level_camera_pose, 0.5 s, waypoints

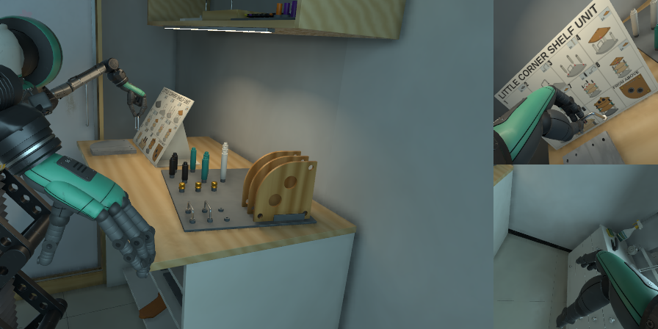R -164 268 445, 0 100 0, 100 0 10, 96, tips 15 -12 123, 21 106 124, 4 106 125, -13 107 122, -28 104 102. L -437 328 1704, 1 100 1, -89 1 -45, 1, tips 15 -39 124, 24 -54 125, 6 -55 125, -10 -42 56, -22 -42 51. Base. Camera 1303, 2 29 96, 100 -8 0
R459567361500600500600500510096t500500500i500500500m500500500r500500500l500500500 L391582676501600501411501455001t500500500i500500500m500500500r500500500l500500500 B500500500

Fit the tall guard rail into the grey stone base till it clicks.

L379594693501600502412502452000t501491497i499506498m500503499
